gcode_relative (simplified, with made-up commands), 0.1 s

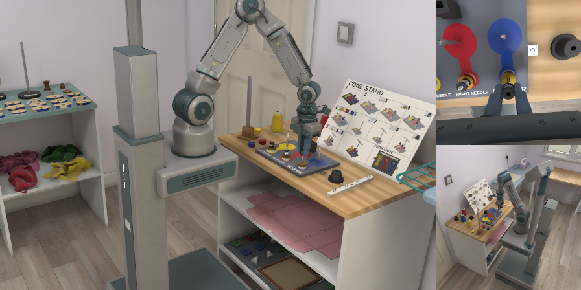R 410 -193 839, 0 1 -100, -1 -100 -1, 19. Base. Camera -705 -1329 1524, 50 77 -39, 84 -54 1

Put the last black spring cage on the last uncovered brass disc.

G91 G1 X-0.1 Y-0.1 Z-2.9 A0.0 B0.0 C0.0 S0.0
